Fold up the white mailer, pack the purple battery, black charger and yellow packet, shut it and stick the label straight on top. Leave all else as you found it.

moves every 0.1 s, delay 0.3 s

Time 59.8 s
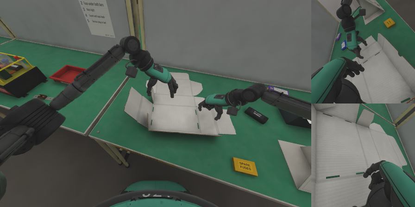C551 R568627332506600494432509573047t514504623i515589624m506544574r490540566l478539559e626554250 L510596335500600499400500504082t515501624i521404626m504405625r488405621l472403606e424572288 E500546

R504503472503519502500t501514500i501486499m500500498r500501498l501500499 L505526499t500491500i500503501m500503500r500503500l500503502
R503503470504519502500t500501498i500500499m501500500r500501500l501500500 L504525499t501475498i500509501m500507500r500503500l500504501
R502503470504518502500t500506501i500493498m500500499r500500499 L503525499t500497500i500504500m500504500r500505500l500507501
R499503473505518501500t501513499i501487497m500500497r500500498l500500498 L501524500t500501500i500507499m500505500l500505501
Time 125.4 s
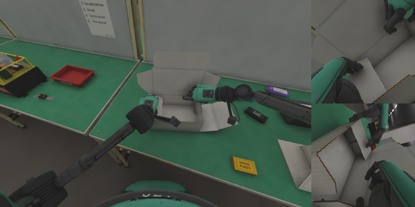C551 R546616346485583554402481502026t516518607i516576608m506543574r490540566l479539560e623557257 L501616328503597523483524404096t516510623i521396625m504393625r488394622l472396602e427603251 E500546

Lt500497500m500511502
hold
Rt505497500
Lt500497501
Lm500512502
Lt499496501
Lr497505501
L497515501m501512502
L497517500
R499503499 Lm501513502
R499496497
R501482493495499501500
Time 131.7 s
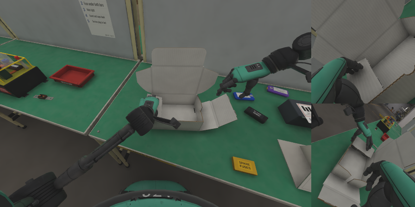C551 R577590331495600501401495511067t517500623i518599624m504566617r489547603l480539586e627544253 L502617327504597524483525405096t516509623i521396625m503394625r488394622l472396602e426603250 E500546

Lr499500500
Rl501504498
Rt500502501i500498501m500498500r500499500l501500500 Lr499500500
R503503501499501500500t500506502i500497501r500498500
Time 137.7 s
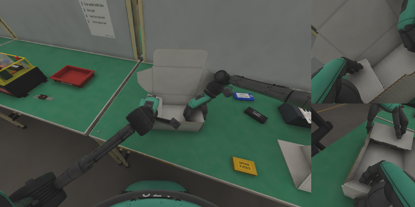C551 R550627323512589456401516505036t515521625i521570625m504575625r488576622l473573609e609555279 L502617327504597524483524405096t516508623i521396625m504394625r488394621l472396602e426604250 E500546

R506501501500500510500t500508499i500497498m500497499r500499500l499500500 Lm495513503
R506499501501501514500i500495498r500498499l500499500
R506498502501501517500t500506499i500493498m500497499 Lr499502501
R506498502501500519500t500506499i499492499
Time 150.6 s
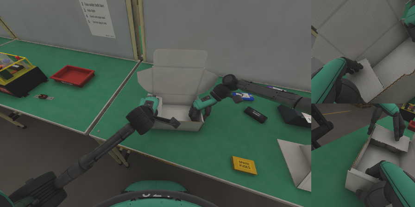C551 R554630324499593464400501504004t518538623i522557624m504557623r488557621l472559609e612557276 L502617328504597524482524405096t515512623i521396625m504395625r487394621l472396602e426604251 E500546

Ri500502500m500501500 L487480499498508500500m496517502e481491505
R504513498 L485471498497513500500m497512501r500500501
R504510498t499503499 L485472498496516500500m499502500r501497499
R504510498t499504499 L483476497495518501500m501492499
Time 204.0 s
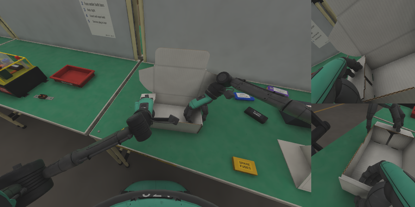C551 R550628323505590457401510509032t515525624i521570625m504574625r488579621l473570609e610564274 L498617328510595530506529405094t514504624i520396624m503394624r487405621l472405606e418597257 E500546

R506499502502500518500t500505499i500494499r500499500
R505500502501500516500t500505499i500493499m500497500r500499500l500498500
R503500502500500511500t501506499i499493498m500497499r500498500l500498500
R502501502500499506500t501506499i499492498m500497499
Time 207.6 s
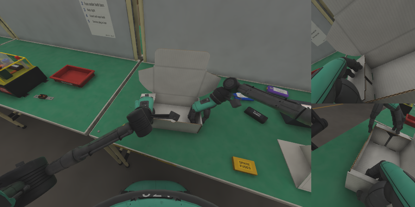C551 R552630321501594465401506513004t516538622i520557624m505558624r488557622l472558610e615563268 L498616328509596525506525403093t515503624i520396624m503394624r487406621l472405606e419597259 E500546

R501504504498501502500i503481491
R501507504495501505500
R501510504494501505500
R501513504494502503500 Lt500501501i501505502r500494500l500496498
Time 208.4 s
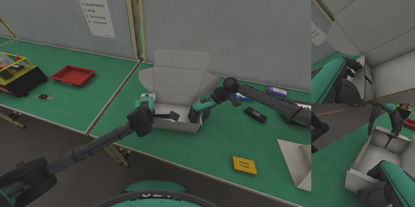C551 R552630322496593463401501511003t516537623i517555624m504555624r488555622l472555609e614565270 L499616328509596525506524403095t515504625i520395624m503392624r487403622l472403606e419597260 E500546

Li501510503m501515502l500499500
L501518503i502511503m501516502
Rt503533483i502484492m500494497r500496498 Li502512503m501517502
R502518503t501516494i501493497m500497499r500498499 Li502513503m501518502
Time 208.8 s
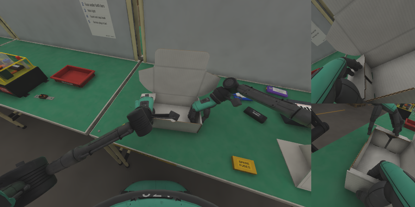C550 R552630322497593464401501511003t517537623i518555624m504555624r488555621l472555609e613565270 L499616329509596525506524403096t515506624i520395624m503393624r487400622l472402606e419597260 E500546

R502519503t500499500i500501500m500501500r500501500 Lm501519502
Rl500501500 Li501513503m501519502
R503519502t499499500i500502500m500502500r500502500l500502500 Li501514503m501520502
Rt499500499i500503500m500503500r500503500l499503500 Lm500520502
R503518501t499500499i500503500m500503500r500504500l499504500 Li501514502m500521502
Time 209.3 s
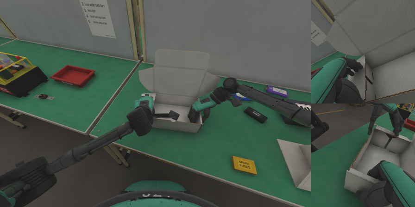C551 R552630322496593464401500511005t518535623i517555623m504555624r488555621l472555609e614565270 L498616329509596525506525403095t515506624i521397624m504395624r487400622l472402606e419597260 E500546

Ri500501500m500503500
Rl500502500 Li500514502m500521501
Rt499502499
Rt499503499 Lm500521501
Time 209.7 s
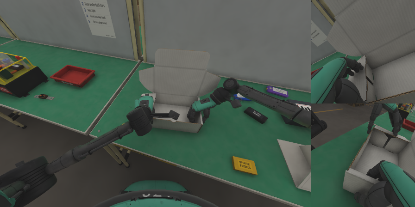C551 R551631323495594466401500512012t517531624i517558623m504559624r488558621l472558609e614565269 L498616329509596525506525403093t515506624i521399625m504398625r487400622l472402606e419597260 E500546

hold
R504513499t498502500i503505501m500503501r500502500l500503500 L502520499m500522501
R505507500489500503500t498506499i502503501m500501501r500499500l499500500 L502519499i500514502
R505501500490500506500t499505500i502503501m500501501r499500500l500501500 Lm500523501
R506496500493500510500t499501500i501502501m500502501r500502500l500503500 Lt500499500
R505496501495501509500t500497501i501504501m500504501r500506500l500506500
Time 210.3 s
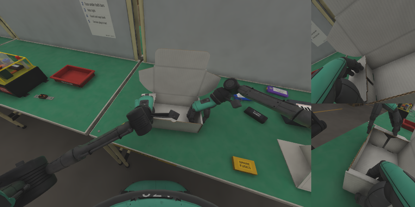C551 R552630322495594466401500513015t516531623i519560624m504562624r488560621l473562609e614565269 L498616329509596525506525403092t515506624i521400625m504399625r487400622l472402606e419597260 E500546

R503499501t500495501i501504501r500506500l500506500 Lt500497500i500512502
Ri501503500m500502500r500504500l500504500 Li500511502
Rt500498500i501502500r500502500 Lt501496501
hold
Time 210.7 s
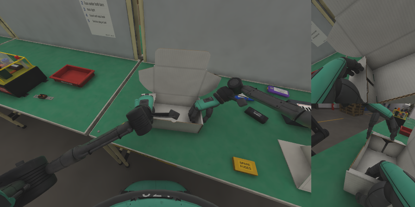C551 R552628321487592462401491512018t515531624i520564625m504565625r488564622l472566609e614565267 L498615329509596526506525403091t515508624i521402625m504401625r487400622l472402606e419597259 E500546

Rt500502500i500499500r500499500l500499500 Li500510502
R502503501499501501500t500505500i500495500r500495500l500495500 Lt501496501
R502504500500501501500
Rt500505500i499500500r500500499l500495500 Lt501495501i501510502
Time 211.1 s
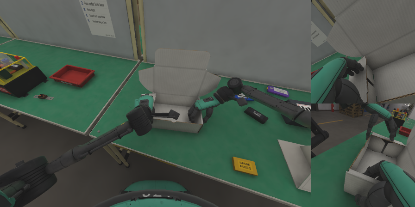C551 R552628321487591461401490512024t515528624i521567625m504567626r488567622l472568609e614566267 L498615329509596525506525403091t515507624i521402626m504401625r487400622l472402606e419597259 E500546

R502503500500500500500t500504500i500502500r500502500l500495500 Li501509502
Rt500502500i500498500m500499500r500499500l500498500 Lm501521500
R502503501t502517493i500488497m500495498r500499500
Rt504532484i499480493m500491496r500496499l501498499 Lt502495501i501509501
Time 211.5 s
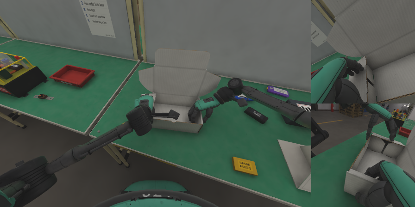C551 R552628321486592462401490512018t515533625i521564626m504566625r487565621l472563609e614566267 L498615329509596525506525403090t515507624i521402626m504400625r487400622l472402606e419597259 E500546

Rt505538479i499478491m500489496r501495498l501497499
R501505501i499485493m500493497 Li501508501
R500508501t505536480i499483493m500495499l501499500
R500511501r500498500 Lt501494502
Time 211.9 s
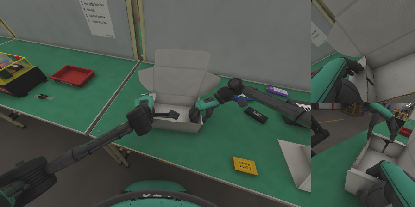C551 R552628321487592463401491511006t515538623i521557624m504559623r487563621l472560609e614565267 L498615329509596525506525403089t515506624i521402626m504402625r487400622l472402606e419597259 E500546

R500513501 Lm501518501
R500516500i497482492e498503501 Li500508501
R500518500t503532483i496483492r500499500 Li500507501m501517501
R500519499t500516494i497493497m500498499 Lm501517502
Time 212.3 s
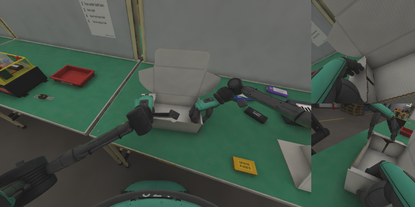C551 R552629322488593464401491510003t517538623i524557624m504557622r488559620l472559609e614566267 L498615329509596525506525403089t515506625i521402626m504403625r487400622l472402606e419597259 E500546

R500519499t498500500i498500500m500501500r500501500
R500520499t498499500i501501500r500502500l500501500 L502520499t501496500m501517502
R501520499t498499499i501502500m500503500r500503500l500502500
Rt499501499i500503500m500503500r500503500l500503500
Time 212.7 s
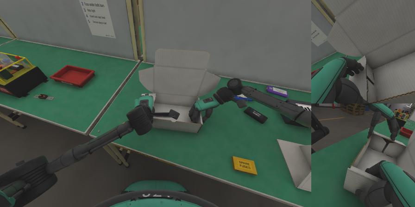C551 R552629323488593466401491510004t519538623i523557624m504556622r488558620l472559609e614565268 L498615329509596525506524403088t515505625i522401625m504402625r487400622l472402606e419597260 E500546

Rm500502500l501503500 Lt501497500
Rt498503499m500499500r500499500 Lm500517502
Rm500499500r500499500 Lt500498500i499507501
Rt498504499 Li499507502
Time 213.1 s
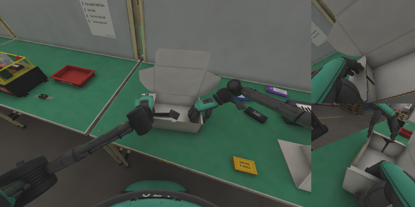C551 R552630323488594469401490510012t519532624i524559624m504559622r488561620l471561609e615565268 L498615329509596525506525403088t516504625i522401625m504401625r487400622l472402606e419597260 E500546

hold
Rt497505498 Lt500498501m501516503
Lt500499501
Rt497506498
hold
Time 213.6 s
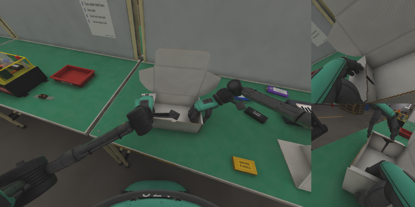C551 R552630323487594469401490510012t518532624i524560624m504558622r488560620l471562609e615565267 L498615329509596525506525403088t516504624i521401626m504401625r487400622l472402606e419597260 E500546

Rt498507498 Lt499499500i499507501
Lm501516502
Lt499500500
Rt498508498
hold
Rt498509497 Li500506501m501515502
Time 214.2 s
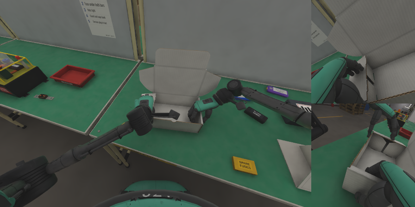C551 R552630323488594469401490510011t518533623i524560624m504558622r488560620l471562609e615565267 L498615329509596525506525403088t515505625i521402626m504401626r487400622l472402606e419597260 E500546

Rt498510497 Lt500501500
Li500505500
Rt498511496
R502516498491502502500t498511496
Rt498512496
R502517498t498512496 Lm501514502
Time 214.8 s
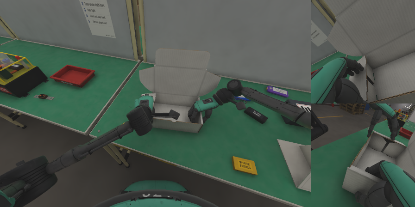C551 R552630323488594469401491510011t517533623i524560624m504558622r488560620l471562609e615565267 L498615329509596525506525403090t515506625i521401626m504401625r487400622l472402606e419597260 E500546

R502519498 Lm501514501
R502520498t498513495 Li501504501
hold
R502515498t498513495 Li501504502
R502507497i501501500m500501500r500501500l501502500
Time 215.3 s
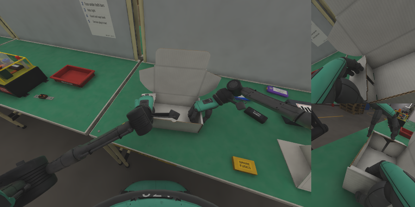C551 R552631323488594469401491510010t518534623i524560624m504558622r488560620l471562609e615565268 L498615329509596525506525403090t515506625i521402625m504401625r487400622l472402606e419597260 E500546

R502500498t497506498i499506501m500506502r500505501l501507500
R501494499t497504499i498506501m500507502r500506501
R501494500t498502499i498506501m500507502r499506501l502506500
R500496501t499500500i498503500
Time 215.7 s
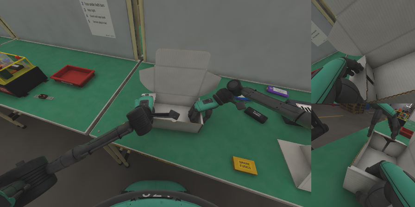C551 R552630322489594468401491510010t516534622i524560624m504559622r488560620l471562609e615565267 L498615329509596525506525403090t515506625i521401626m504401625r487400622l472402606e419597260 E500546

Rt500498501i499502500m500502501
Rt500497502 Li501503500
R500502502t501496502
R501506502t502495501
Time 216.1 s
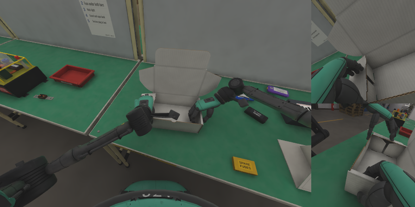C551 R552628321487592463401490512017t513535622i522566625m504566625r487567621l472569609e615565267 L498615328509596525506525403090t515506625i521402626m504401625r487400622l472402606e419597259 E500546

R501511502t502495501 Lm501513502
R501514502 L500508498493504501500i501502501
R501515501 L497490496496508501500
R502515500 L494478496498512501500
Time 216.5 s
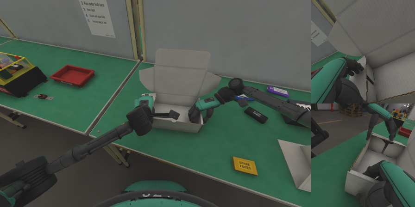C551 R552628321486591462401490512022t514530624i521567625m504567625r487567621l473570609e615565267 L498615328509596525506525403090t515506625i521402625m504402625r487400622l472402606e419597259 E500546

R503514498t500499500 L491473497499515502500t500501500i500500499m500503500r500501500l499500500e475482505
R503513497494501500500 L490479497499518503500t501500500i500499500m499493499r500502500l499500500e471479504
L490488500498519503500t500497500m499490499l499500500
L491495503498519502500i499500500l500499499
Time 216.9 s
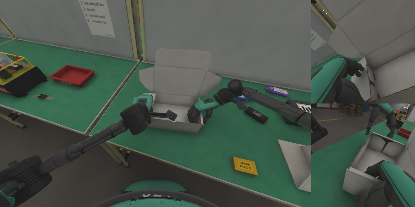C551 R552630322486593466401489512025t515527625i521567625m504567625r487567621l472570609e615565266 L497610326510597524497524403083t515506625i522403626m505413627r487400622l472402606e415595259 E500546

L492497506498519502500m500495499
L492498506498519503500
L493498506498519503500t500501500i500499500m500499500r500501500l500499500
L493498507499518502500r500503500
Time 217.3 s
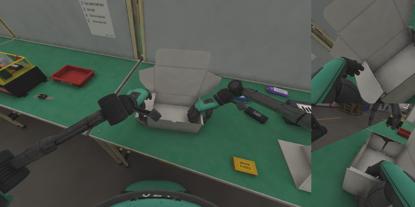C551 R552630322486593467401489512026t515526625i521567625m504567625r487567621l472570609e615565266 L492604325512597520470523407085t515504625i521402626m504405626r487402621l472404607e404586259 E500546

L494499507499518501500t500488501i500506501m500504500
L494499507499519501500t500498500i500502500m500502500
L495499507500519501500t500492501i500503501m500502500r500503500l500502501
L496500507501519500500t501483500i500508501m500505500
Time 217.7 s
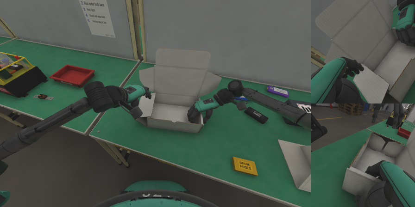C551 R552630322486594468401489512026t515526625i521567625m504567625r487567621l472570609e615565266 L489603327513598515445520419087t515504625i521402626m504403626r487403621l473405607e396578260 E500546

L496500507501519499500t500500499i500502499m500502500
L497499508501519498500i500499499
L498500508500519498500t500508499m500501500
L499500508500519497500t500493499i500500501m500504499r500502500l500501501
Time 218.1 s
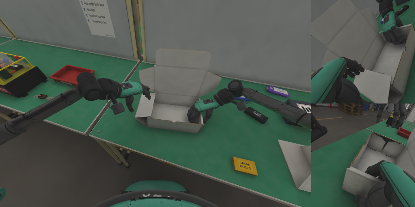C551 R552630322486594468401489512026t515526625i521567625m504567625r487567621l472570609e615565266 L486602329515598512424520437073t515494626i521407627m504406626r488407621l472405607e392572261 E500546

L499500507501519497500t500500499i500501500m500502500
L499501507502518495500t500495500i500503500m500502500
L498503507502516491500t500505500i500502499m500499500
L498505506502514487500
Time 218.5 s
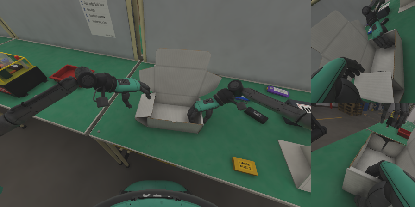C551 R552630322486594468401489512026t515526625i521567625m504567625r487567621l472570609e615565266 L485602332521597509411523461072t515495625i521407626m504409625r488407621l473407608e392570263 E500546

L498506506502513486500t500502500i500498499m500501500r500501500l500502501
L499507506502513486500i500499500m500501500r500502500
L500507506501513486500t500493500i500503500m500502500r500505500l500503501
L499513506500511486500t500498500m500503500r500503500l500503501
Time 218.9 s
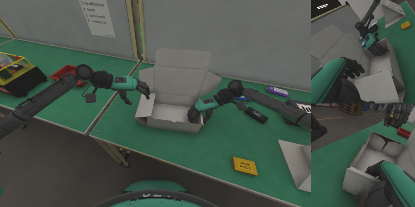C551 R552630322486594468401489512026t515526625i521567625m504567625r487567621l472570609e615565266 L484602334535593506408536483070t515495624i521410626m504410625r488409621l472408608e395574264 E500546

L499522504500507487500t500498500i500505500m500503500r500503500
L505528502500503490500t500492500i500504500m500503500
L515530499500501494500t501478498i500510500m500506500
L523519498499502500500t500501500i500501500m500501500
